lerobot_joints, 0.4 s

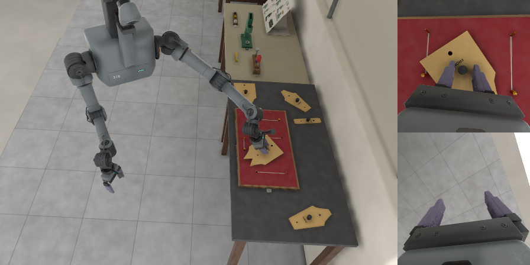R joints 0 -5 2 103 28 -97 107, 446 -241 733, 12 15 -98, 68 -74 -3, 94. L joints 55 38 -34 48 -59 -68 -69, 646 559 862, 19 51 -84, 81 -56 -16, 42. Torso joints 386. Base. Camera 1439 -314 2315, -55 31 -77, 43 90 5
{"right_j1.pos": 0.2, "right_j2.pos": -5.3, "right_j3.pos": 2.3, "right_j4.pos": 103.2, "right_j5.pos": 28.3, "right_j6.pos": -97.4, "right_j7.pos": 107.2, "right_grip.pos": 100, "left_j1.pos": 54.8, "left_j2.pos": 38.5, "left_j3.pos": -34.0, "left_j4.pos": 48.1, "left_j5.pos": -59.3, "left_j6.pos": -68.3, "left_j7.pos": -69.2, "left_grip.pos": 44, "t1.pos": 386.4, "forward.pos": 0.0, "left.pos": 0.0, "turn_left.pos": 0.0}

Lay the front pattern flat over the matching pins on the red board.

{"right_j1.pos": 0.3, "right_j2.pos": -5.3, "right_j3.pos": 2.3, "right_j4.pos": 103.2, "right_j5.pos": 28.3, "right_j6.pos": -97.4, "right_j7.pos": 107.2, "right_grip.pos": 100, "left_j1.pos": 54.7, "left_j2.pos": 38.5, "left_j3.pos": -34.7, "left_j4.pos": 47.7, "left_j5.pos": -58.1, "left_j6.pos": -67.4, "left_j7.pos": -69.9, "left_grip.pos": 2, "t1.pos": 386.4, "forward.pos": -0.1, "left.pos": 0.0, "turn_left.pos": 0.0}
